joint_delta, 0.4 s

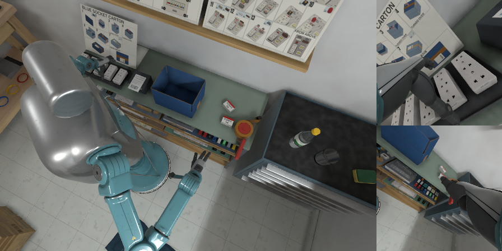R joints -42 63 28 131 63 -57 1, 298 -369 1051, -8 -4 -100, 90 42 -9, 30, tips 56 104 74, 27 144 97, 4 153 102. L joints -40 13 40 113 30 -48 6, 180 519 905, 0 -1 -100, -83 -56 0, 96, tips 15 28 114, 21 -121 114, 4 -123 115. Torso joints 478. Base. Camera 201 -465 2072, 17 29 -94, 84 -54 -1

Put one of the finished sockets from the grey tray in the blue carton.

R500500500500500500500501t500500500i500500500m500500500 L521493477436491552478500t500498500i500503502m500503502 B500500500
